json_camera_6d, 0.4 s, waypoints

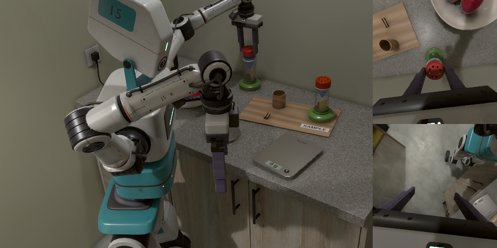R 82 102 1102, 10 83 54, 9 -55 83, 128. L 277 -330 2090, 14 79 59, -78 -28 56, 58. Base. Camera 1076, -10 -83 -54
{"right": {"position": [0.082, 0.102, 1.102], "rotation": [-0.991, 0.030, 0.128, 0.090, -0.552, 0.829], "gripper": 0.128}, "left": {"position": [0.277, -0.330, 2.090], "rotation": [-0.608, 0.541, -0.581, -0.782, -0.279, 0.558], "gripper": 0.058}, "base": [0.000, 0.000, 0.000]}

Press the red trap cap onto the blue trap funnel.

{"right": {"position": [0.082, 0.102, 1.102], "rotation": [-0.991, 0.030, 0.128, 0.090, -0.551, 0.829], "gripper": 0.128}, "left": {"position": [0.275, -0.322, 2.091], "rotation": [-0.597, 0.588, -0.546, -0.782, -0.275, 0.559], "gripper": 0.051}, "base": [0.000, 0.000, 0.000]}
